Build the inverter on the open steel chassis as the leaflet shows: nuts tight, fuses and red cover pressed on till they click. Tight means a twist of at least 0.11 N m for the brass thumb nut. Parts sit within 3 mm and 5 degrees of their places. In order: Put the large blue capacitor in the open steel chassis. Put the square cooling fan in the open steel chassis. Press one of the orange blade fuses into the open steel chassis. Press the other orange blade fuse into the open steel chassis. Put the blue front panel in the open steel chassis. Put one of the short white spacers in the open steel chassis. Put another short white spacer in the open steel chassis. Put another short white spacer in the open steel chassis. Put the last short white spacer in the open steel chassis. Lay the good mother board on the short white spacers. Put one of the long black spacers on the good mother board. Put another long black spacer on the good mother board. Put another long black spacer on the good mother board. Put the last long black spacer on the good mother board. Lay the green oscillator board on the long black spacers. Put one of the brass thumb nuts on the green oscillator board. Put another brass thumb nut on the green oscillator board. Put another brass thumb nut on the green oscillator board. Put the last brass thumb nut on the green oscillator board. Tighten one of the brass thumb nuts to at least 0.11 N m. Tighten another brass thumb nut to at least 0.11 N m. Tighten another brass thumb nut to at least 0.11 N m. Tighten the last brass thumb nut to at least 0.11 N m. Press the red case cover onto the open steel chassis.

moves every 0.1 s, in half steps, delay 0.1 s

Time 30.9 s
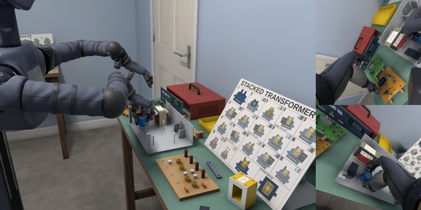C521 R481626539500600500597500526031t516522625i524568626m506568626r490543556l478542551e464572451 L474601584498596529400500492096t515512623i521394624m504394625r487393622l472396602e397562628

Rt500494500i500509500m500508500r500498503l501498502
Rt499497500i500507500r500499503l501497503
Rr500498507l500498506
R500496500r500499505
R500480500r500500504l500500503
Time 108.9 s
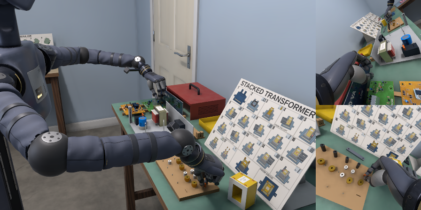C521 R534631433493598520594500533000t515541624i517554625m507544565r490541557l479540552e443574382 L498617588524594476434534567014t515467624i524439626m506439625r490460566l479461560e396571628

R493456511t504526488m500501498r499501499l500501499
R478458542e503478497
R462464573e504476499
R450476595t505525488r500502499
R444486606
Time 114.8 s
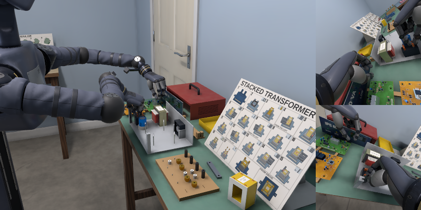C521 R474623550503597523599493514000t515541623i516554625m507545563r490543556l478542551e462578455 L498617587524594476434534567014t515467624i524439626m506439625r490460566l479461560e396571628

hold
R500510500
hold
hold
R500514498
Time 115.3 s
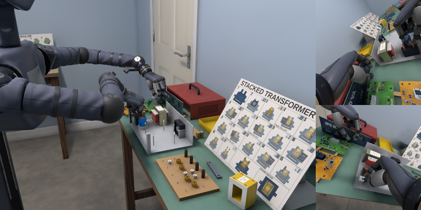C521 R474623550503597523599493514000t515542623i516554625m507545563r490543556l478542551e462578455 L498617587524594476434534567014t515467624i524439626m506439625r490460566l479461560e396571628

R500520498
R500524498i509462476
R500526498
R500526498
Rt505535479i508463476
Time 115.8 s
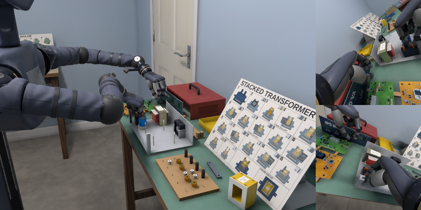C521 R473625550504597524599493514000t516542623i516554625m507545563r490543556l478542551e461579455 L498617587524594476434534567014t515467624i524439626m506439625r490460566l479461560e396571628

hold
hold
R500512498
R500504498
R502498500
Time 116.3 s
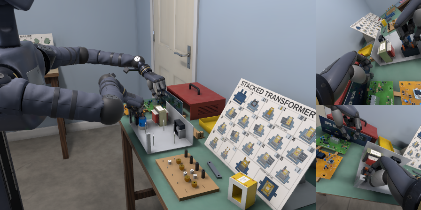C521 R473625550504597524599493514000t515542623i517555626m507545563r490543556l478542551e461579455 L498617587524594476434534567014t515467624i524439626m506439625r490460566l479461560e396571628

R500494500
R500494498
hold
hold
R500498498t503519492i504479491
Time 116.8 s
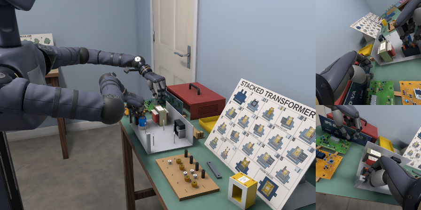C521 R473625550503597523599494514000t514542623i517555626m507545563r490543556l478542551e461579455 L498617588524594475434534567014t515467624i524439626m506439625r490460566l479461560e396571628

Rt501500500i500499500
R500500498t500499500i500502500
Rt500498500i500502500
Rt500498499i500503499
Rt501496500i500504500m500500502r500499502l500499501
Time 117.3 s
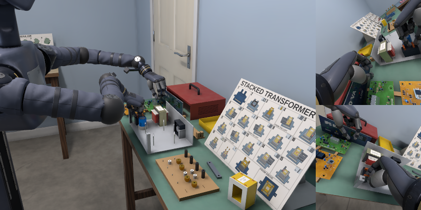C521 R474624550503597523599494514000t514538624i516557626m507545563r490543556l478542551e461579455 L498617588524594476434534567014t515467624i524439626m506439625r490460566l479461560e396571628

Rt501495500m500497504r500496504l501497503
Ri499502500m500499507r500499505l500498505
R498496500t500498501m500500504r500499503l500499503 L500498500
R499478498t500499501m500500503r500501504l500500502 L502490500500496500500
R504460491502498500500m500500502l501500502 L503480503500490498500
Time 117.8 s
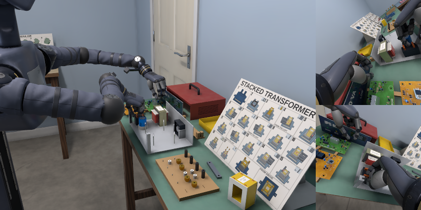C521 R473624550503597523599494514004t515533624i515561625m507543569r490541561l478539555e461579455 L498616588524594476434534567014t515467624i524439626m506439625r490460566l479461560e396571628

R520454458504488501500r500501503 L508484510500478498500
R535460424504480501500m500500502r500500502l500500502 L513492515500468498500
R546472402506476499500m499500502l500500502 L517496516501460496500
R550486397506474499500m499500502r500499501e498490362 L519498517499454496500
R544492404506476499500m500500502r500499501l501500501e488488372 L518496519499456496500
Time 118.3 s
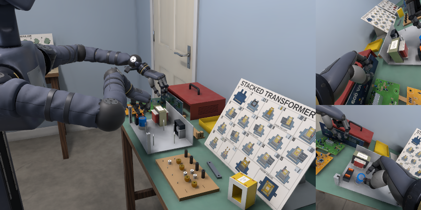C521 R482614533499596527595493529004t515533625i515561625m506543572r490541565l478539559e464575436 L502614592532593484419536546014t515467624i524439626m506439625r490460566l479461560e392568629

R539492415506478499500m500500502e481486391 L516496518499460496500
R538494421504478499500e475490399 L515498516499462496500
R541492415504478499500m500501501r500500501e469488406 L517498516499460496500
R545492408506476501500e463484407 L519496517499458496500
R549492399506474501500e456480407 L522494520501454496500
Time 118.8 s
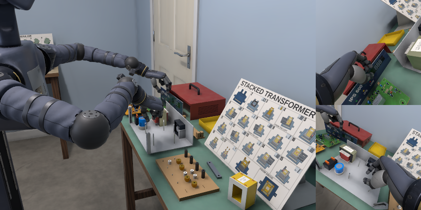C521 R493612509494595531587490549004t515533625i515561625m506543574r490540566l479539559e458572405 L507613597539592496409539512014t515467624i524439626m506439625r490460566l479461560e391566630

R553490391506474499500 L523494524501448494500e528534488
R554490387507472498500 L522496522499450494500
R556492386508470500500 L520496519499458496500
R556492386508470500500 L515496514501468496500
R554490387506470499500 L510498509500476498500
